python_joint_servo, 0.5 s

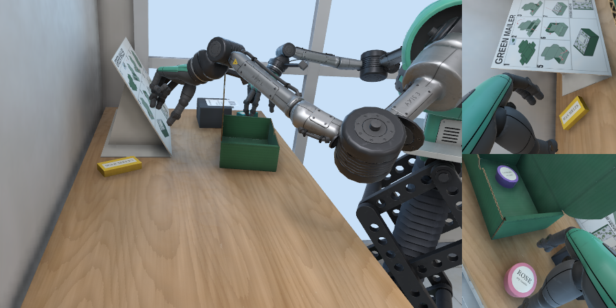R joints 51 41 -50 90 78 -67 -33, 524 -125 68, -1 -1 -100, 41 91 -1, 93, tips 15 -8 124, 23 100 126, 6 101 125, -10 40 66, -22 39 60. L joints 31 56 -18 103 47 -56 -12, 591 357 176, 38 27 -89, -85 49 -21, 63, tips 15 -7 124, 24 -86 125, 6 -85 125, -10 -40 66, -21 -39 60. Torso joints 308. Base. Camera 105 1055 454, 37 -84 -41, -90 -43 8
right.servo_j([0.893, 0.712, -0.868, 1.567, 1.363, -1.161, -0.572])
right.gripper.move(0.093)
right.move_thumb(0.015, -0.008, 0.124)
right.move_index(0.023, 0.100, 0.126)
right.move_middle(0.006, 0.101, 0.125)
right.move_ring(-0.010, 0.040, 0.066)
right.move_little(-0.022, 0.039, 0.060)
left.servo_j([0.545, 0.980, -0.311, 1.792, 0.821, -0.982, -0.212])
left.gripper.move(0.063)
left.move_thumb(0.015, -0.007, 0.124)
left.move_index(0.024, -0.086, 0.125)
left.move_middle(0.006, -0.085, 0.125)
left.move_ring(-0.010, -0.040, 0.066)
left.move_little(-0.021, -0.039, 0.060)
torso.move(0.308)
base.move(0.000, 0.000, 0.000)

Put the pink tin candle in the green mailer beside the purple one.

right.servo_j([0.893, 0.712, -0.868, 1.566, 1.365, -1.161, -0.573])
right.move_thumb(0.015, -0.007, 0.125)
right.move_index(0.024, 0.103, 0.125)
right.move_middle(0.006, 0.102, 0.126)
right.move_little(-0.021, 0.039, 0.059)
left.servo_j([0.875, 0.661, -0.532, 1.177, 0.714, -0.933, -0.443])
left.move_thumb(0.015, -0.008, 0.124)
left.move_middle(0.006, -0.086, 0.125)
